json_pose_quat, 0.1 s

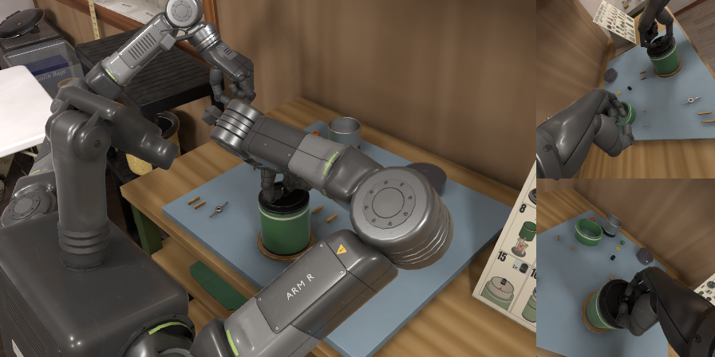R 440 -2 134, -1 4 -100, 100 -2 -1, 8, tips 18 30 107, 18 61 109, 6 45 63, -10 43 56, -22 42 51. L 536 255 185, -1 1 -100, -38 93 1, 4, tips 17 -33 107, 18 -61 108, 7 -43 74, -10 -40 66, -22 -39 60. Base. Camera -84 -587 745, 52 62 -59, 74 -67 -6
{"right": {"position": [0.440, -0.002, 0.134], "rotation": [0.017, -0.714, -0.700, -0.009], "gripper": 0.008, "thumb": [0.018, 0.030, 0.107], "index": [0.018, 0.061, 0.109], "middle": [0.006, 0.045, 0.063], "ring": [-0.010, 0.043, 0.056], "little": [-0.022, 0.042, 0.051]}, "left": {"position": [0.536, 0.255, 0.185], "rotation": [0.004, 0.193, -0.981, -0.003], "gripper": 0.004, "thumb": [0.017, -0.033, 0.107], "index": [0.018, -0.061, 0.108], "middle": [0.007, -0.043, 0.074], "ring": [-0.010, -0.040, 0.066], "little": [-0.022, -0.039, 0.060]}, "base": [0.000, 0.000, 0.000]}

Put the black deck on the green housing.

{"right": {"position": [0.440, -0.003, 0.131], "gripper": 0.000, "thumb": [0.020, 0.050, 0.095], "index": [0.023, 0.041, 0.096], "middle": [0.006, 0.045, 0.064], "ring": [-0.011, 0.043, 0.056], "little": [-0.021, 0.042, 0.052]}, "left": {"position": [0.536, 0.254, 0.185], "thumb": [0.018, -0.032, 0.107], "middle": [0.006, -0.043, 0.074], "ring": [-0.010, -0.041, 0.065], "little": [-0.021, -0.039, 0.060]}, "base": [0.000, 0.000, -0.001]}
